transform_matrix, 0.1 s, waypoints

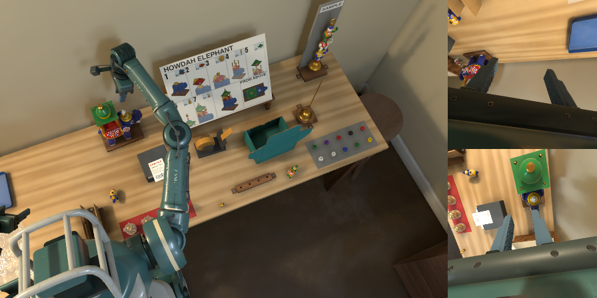R 598 -274 1116, 0 28 -96, 100 -3 -1, 30. L 402 210 1005, 47 -32 -82, 56 83 0, 76. Base. Camera -172 -271 2325, 32 -18 -93, -45 -89 2
right matrix: 0.029 1.000 0.002 0.598 0.961 -0.029 0.276 -0.274 0.275 -0.006 -0.961 1.116; gripper: 0.030
left matrix: -0.679 0.560 0.475 0.402 0.458 0.829 -0.322 0.210 -0.573 -0.001 -0.819 1.005; gripper: 0.076
base: 0.000 0.000 0.000

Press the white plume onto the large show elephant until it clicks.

right matrix: 0.032 0.999 -0.003 0.527 0.959 -0.030 0.281 -0.304 0.281 -0.012 -0.960 1.104
left matrix: -0.679 0.560 0.475 0.402 0.458 0.829 -0.321 0.210 -0.573 0.000 -0.819 1.005
